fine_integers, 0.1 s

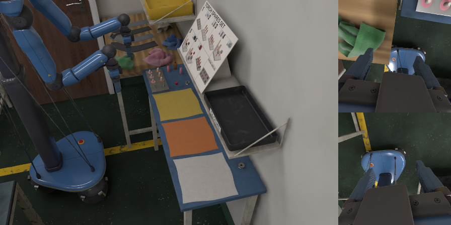R 428 -175 159, 0 0 -100, 9 -100 0, 88. L 561 174 154, 0 0 -100, -9 -100 0, 88. Base. Camera 393 -1587 1196, 17 72 -68, 96 -27 -4
42759,-17507,15936,31378,1343,-8,8800,56061,17407,15368,-31379,1428,8,8800,0,0,0

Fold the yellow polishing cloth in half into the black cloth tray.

43415,-16754,15505,31208,3528,-10,8501,55323,16586,14935,-31187,3750,11,8501,0,0,0
